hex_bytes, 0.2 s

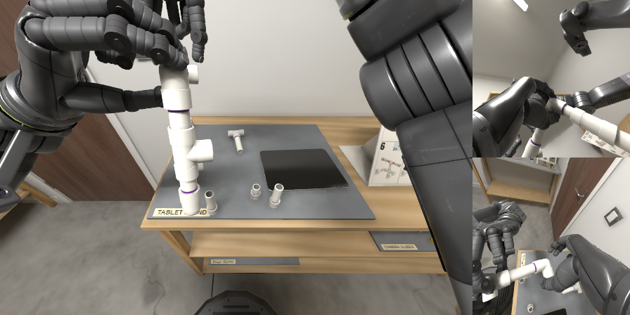R -87 56 274, 1 94 -33, -88 16 44, 58, tips 15 10 124, 24 83 125, 6 83 125, -10 41 66, -21 39 59. L -61 52 167, 96 17 24, -24 92 31, 24, tips 16 -27 124, 24 -68 125, 6 -64 124, -10 -43 56, -22 -42 51. Base. Head 0 35. Camera 410, 0 71 71, 100 0 0

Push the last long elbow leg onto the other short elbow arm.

7B37D97157DA86F81E6418008008008008008008008008008008008008008008007FD8037F9800800800EA9800800800800800800800800800800800800800800800800800800800800
